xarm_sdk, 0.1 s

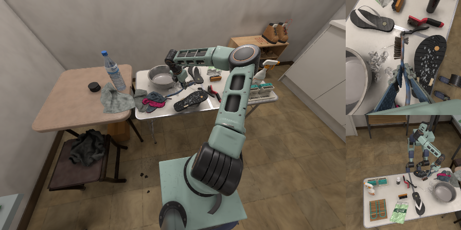R 629 -65 125, 18 -35 -92, -81 -59 7, 9. Base. Camera -10 124 729, 55 -9 -83, -16 -99 0
arm.set_servo_cartesian([629.3, -64.5, 124.6, 175.8, -22.8, -52.3])
arm.set_gripper_position(54)
base.move(0.0, 0.0, 0.0)

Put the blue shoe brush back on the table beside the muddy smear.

arm.set_servo_cartesian([629.4, -61.9, 98.3, 175.8, -22.8, -52.1])
arm.set_gripper_position(3)
